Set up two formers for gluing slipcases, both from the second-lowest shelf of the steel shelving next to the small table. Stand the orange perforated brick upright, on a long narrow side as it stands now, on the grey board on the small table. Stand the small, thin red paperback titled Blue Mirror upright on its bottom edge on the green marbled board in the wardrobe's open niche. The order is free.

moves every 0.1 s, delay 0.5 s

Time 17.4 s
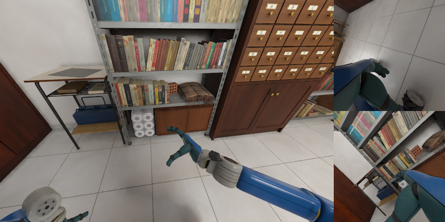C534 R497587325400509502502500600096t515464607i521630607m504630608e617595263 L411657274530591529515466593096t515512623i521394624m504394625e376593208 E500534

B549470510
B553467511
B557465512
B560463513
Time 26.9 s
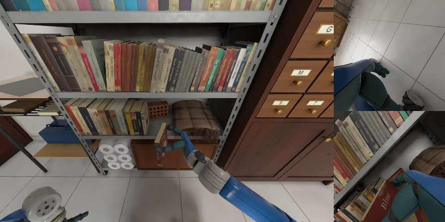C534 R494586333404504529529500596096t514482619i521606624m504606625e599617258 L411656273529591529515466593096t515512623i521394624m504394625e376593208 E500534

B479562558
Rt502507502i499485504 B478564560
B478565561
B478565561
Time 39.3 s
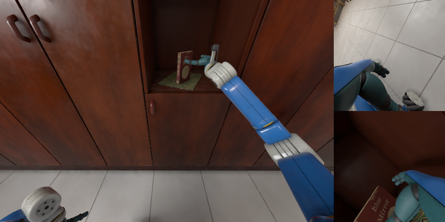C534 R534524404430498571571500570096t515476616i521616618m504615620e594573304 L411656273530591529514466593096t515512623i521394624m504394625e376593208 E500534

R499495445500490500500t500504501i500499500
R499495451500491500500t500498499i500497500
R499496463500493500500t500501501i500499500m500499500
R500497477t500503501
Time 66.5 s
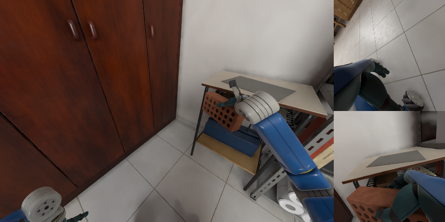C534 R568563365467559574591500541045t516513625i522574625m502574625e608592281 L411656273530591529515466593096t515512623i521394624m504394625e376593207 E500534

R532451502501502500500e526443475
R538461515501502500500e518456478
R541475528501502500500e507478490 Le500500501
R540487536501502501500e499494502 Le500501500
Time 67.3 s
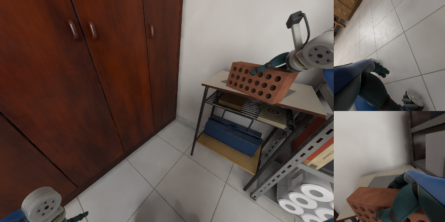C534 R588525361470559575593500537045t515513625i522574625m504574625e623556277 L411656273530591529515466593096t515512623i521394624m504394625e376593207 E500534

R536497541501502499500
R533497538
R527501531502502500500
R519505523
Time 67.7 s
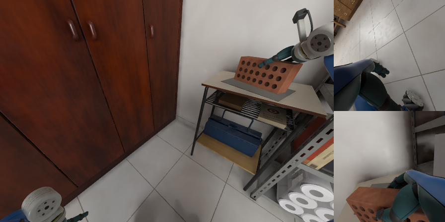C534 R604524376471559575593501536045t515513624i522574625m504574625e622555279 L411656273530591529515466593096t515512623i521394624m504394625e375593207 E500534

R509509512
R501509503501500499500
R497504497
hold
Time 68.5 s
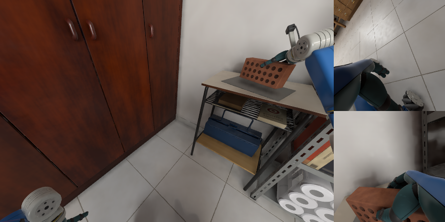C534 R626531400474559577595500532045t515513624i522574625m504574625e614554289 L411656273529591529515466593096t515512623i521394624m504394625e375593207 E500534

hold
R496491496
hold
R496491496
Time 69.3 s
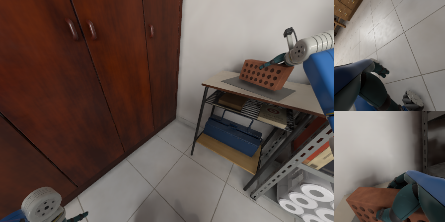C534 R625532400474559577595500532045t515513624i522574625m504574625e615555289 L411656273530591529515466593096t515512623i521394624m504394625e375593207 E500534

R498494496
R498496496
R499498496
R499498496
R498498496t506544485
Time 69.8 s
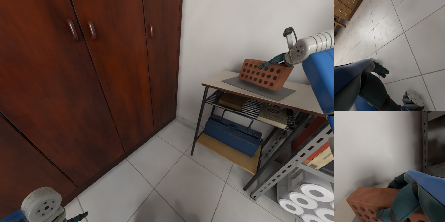C534 R625532400474559577595500532045t515513624i521574625m504574625e614555289 L411656273530591529515466593096t515512623i521394624m504394625e375593207 E500534

R498497497
R498498497
R499498497
R499498496
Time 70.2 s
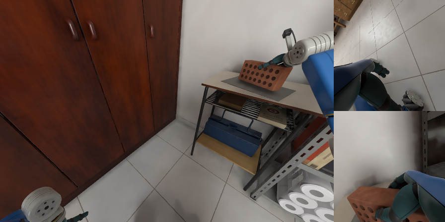C534 R625533400474559577595500532045t517513625i520574625m504573625e615556288 L411656273530591529515466593096t515512623i521394624m504394625e375593207 E500534

R498497496
R498498496
R499500497
R499502497
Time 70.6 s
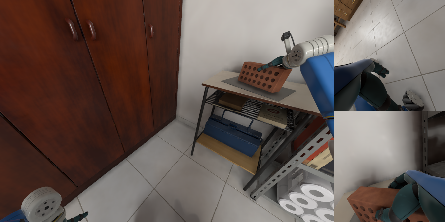C534 R625535400474559577595500532045t516513625i520574625m504574625e615557288 L411656273530591529515466593096t515512623i521394624m504394625e375593207 E500534

R499503498
R500505498t505544485
R500494498
R501494499499500501500
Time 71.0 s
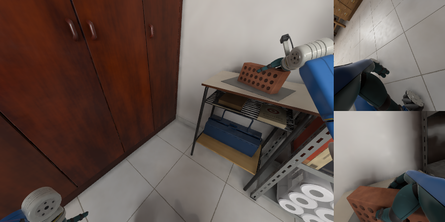C534 R625536400474558577595499532045t516513625i520574625m504574625e616559287 L411656273530591529515466593096t515512623i521394624m504394625e376593207 E500534

hold
hold
hold
hold
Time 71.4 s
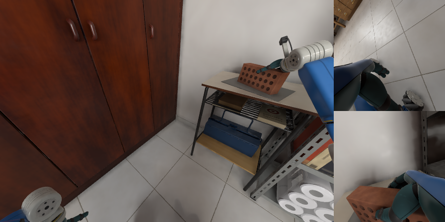C534 R625537400474558578595498533045t517513625i521574625m504574625e616560287 L411657273530591529515466593096t515512623i521394624m504394625e376593208 E500534

R499496498499500501500
R499500499t504534492i500478495m501488497
Rt501512499i500493499m500496499
R499500498500500500500t500499500i500501500m500501500
R500499499t500498500i499504500m500503500
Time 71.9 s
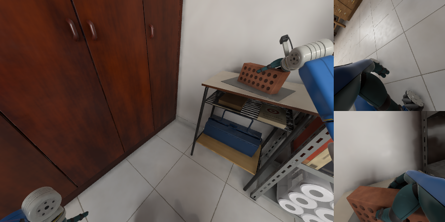C534 R625536400474558577595499532045t516513625i520574625m504574625e616559288 L411656273530591529515466593096t515512623i521394624m504394625e376593207 E500534

Rt501496499i499505500m500505500
Rt500487499i500517500m500517500
Rt500487499i501515500m500515500
Rt499493500i501510500
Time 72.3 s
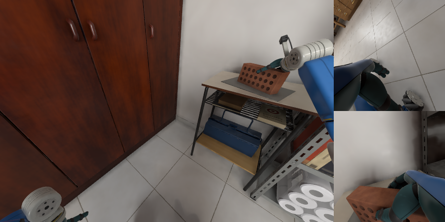C534 R625537400474559577595500532046t516512625i521574625m504574625e616559288 L411656273530591529515466593096t515512623i521394624m504394625e376593208 E500534

Rt500501500
hold
R500497499t500496500i500507500m500507500
R499488499
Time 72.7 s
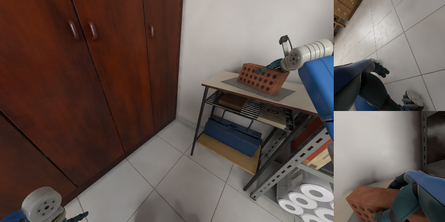C534 R625537400474559577595500532060t516506624i520581626m504581625e616559288 L411656273530591529515466593096t515512623i521394624m504394625e376593208 E500534

R498477498
R496468495
R493466491
R484469480
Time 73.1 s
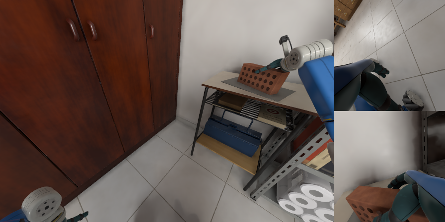C534 R625537400474559577595500532076t515501624i521592626m504592625e616559288 L411656273530591529515466593096t515512623i521394624m504394625e376593208 E500534

R473473468
R466477460
R464479457e510495488
R465482459
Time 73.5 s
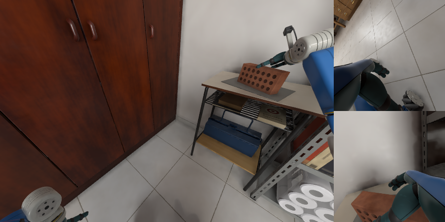C534 R624528400474559577595500532088t515495624i521598626m504598625e615555290 L411656273530591529515466593096t515512623i521394624m504394625e376593208 E500534

R467483461
R474487470
R482490479
R491494489
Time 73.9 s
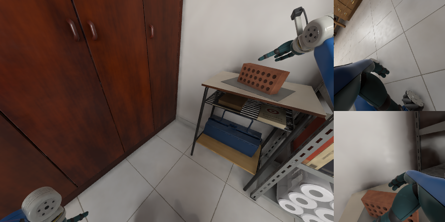C534 R613519388474558577595499532088t515495624i521598626m504598625e616553288 L411656273530591529515466593096t515512623i521394624m504394625e376593208 E500534

R496497495
hold
hold
hold
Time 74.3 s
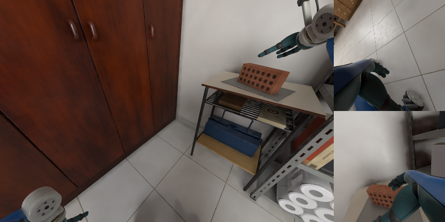C534 R602513374474558577595499532088t515495624i521598626m504598625e619551285 L411656273530591529515466593096t515512623i521394624m504394625e376593208 E500534

R500498499
hold
hold
hold
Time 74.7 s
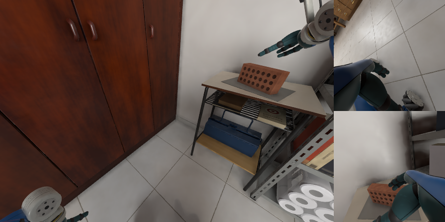C534 R600512373474559577595500532088t515495624i521598626m504598625e619550285 L411656273530591529515466593096t515512623i521394624m504394625e376593208 E500534

hold
hold
hold
hold
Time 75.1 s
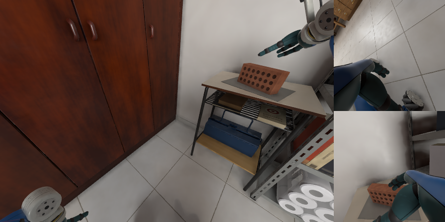C534 R600512373474559577595500532088t515495624i521598626m504598625e619550285 L411656273530591529515466593096t515512623i521394624m504394625e376593208 E500534

hold
hold
hold
hold
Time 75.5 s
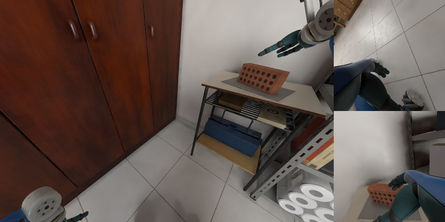C534 R600512373474559577595500532088t515495624i521598626m504598625e619550285 L411656273530591529515466593096t515512623i521394624m504394625e376593208 E500534

done
